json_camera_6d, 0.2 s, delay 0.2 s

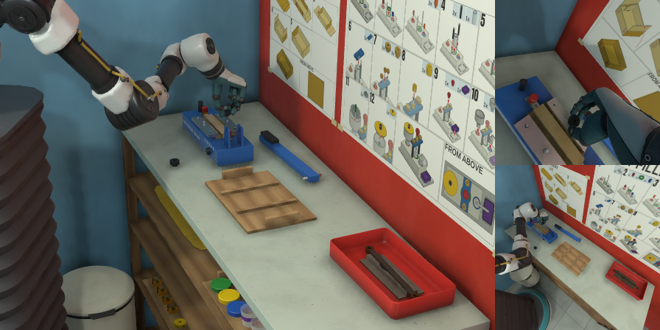R -55 -149 2146, 0 91 42, 74 -28 61, 16, tips 15 29 124, 25 60 126, 6 59 125, -10 43 56, -22 42 51. Base. Camera 859, 0 -91 -42
{"arm": {"position": [-0.055, -0.149, 2.146], "rotation": [-0.671, -0.310, 0.674, 0.742, -0.284, 0.608], "gripper": 0.016, "thumb": [0.015, 0.029, 0.124], "index": [0.025, 0.060, 0.126], "middle": [0.006, 0.059, 0.125], "ring": [-0.010, 0.043, 0.056], "little": [-0.022, 0.042, 0.051]}, "base": [0.000, 0.000, 0.000]}

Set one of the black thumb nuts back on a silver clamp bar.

{"arm": {"position": [-0.052, -0.139, 2.151], "rotation": [-0.671, -0.315, 0.672, 0.742, -0.265, 0.616], "gripper": 0.002, "thumb": [0.017, 0.043, 0.120], "index": [0.023, 0.050, 0.123], "middle": [0.006, 0.054, 0.123], "ring": [-0.010, 0.043, 0.056], "little": [-0.021, 0.041, 0.051]}, "base": [0.000, 0.000, 0.000]}
